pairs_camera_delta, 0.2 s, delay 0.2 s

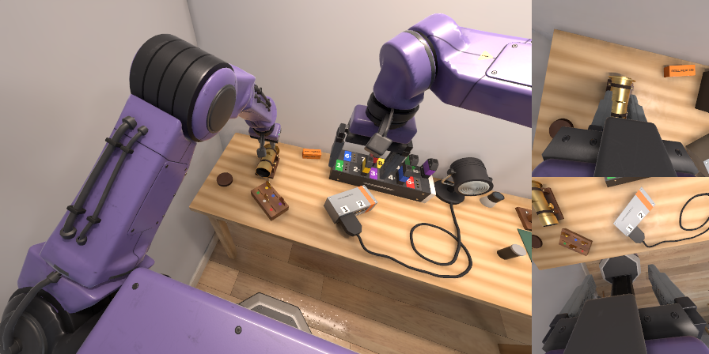R 194 -25 427, 0 60 80, 95 25 -19, 94. L 9 -126 751, 12 23 97, 96 23 -17, 29. Camera 651, 0 -60 -80

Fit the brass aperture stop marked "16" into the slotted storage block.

R: position x=+0 y=+0 z=+0 | L: position x=+2 y=+23 z=+26
